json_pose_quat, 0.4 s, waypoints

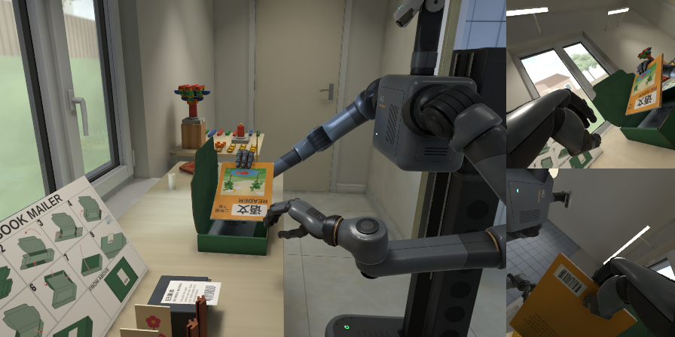R 551 -144 887, -1 99 -14, -12 13 98, 1, tips 17 40 122, 25 58 125, 6 56 125, -13 55 121. L 441 268 868, 65 -40 -64, -54 34 -77, 20, tips 17 -29 123, 25 -65 125, 6 -65 124, -14 -65 121. Base. Camera 467 1025 1242, 5 -96 -29, -100 -6 1
{"right": {"position": [0.551, -0.144, 0.887], "rotation": [0.036, -0.048, 0.752, 0.656], "gripper": 0.001, "thumb": [0.017, 0.040, 0.122], "index": [0.025, 0.058, 0.125], "middle": [0.006, 0.056, 0.125], "ring": [-0.013, 0.055, 0.121]}, "left": {"position": [0.441, 0.268, 0.868], "rotation": [0.208, -0.439, 0.793, -0.368], "gripper": 0.020, "thumb": [0.017, -0.029, 0.123], "index": [0.025, -0.065, 0.125], "middle": [0.006, -0.065, 0.124], "ring": [-0.014, -0.065, 0.121]}, "base": [0.000, 0.000, 0.000]}

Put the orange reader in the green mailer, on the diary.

{"right": {"position": [0.570, -0.119, 0.871], "rotation": [0.038, -0.057, 0.772, 0.632], "gripper": 0.000, "thumb": [0.019, 0.066, 0.110], "index": [0.023, 0.035, 0.113], "middle": [0.006, 0.040, 0.114], "ring": [-0.012, 0.047, 0.117]}}
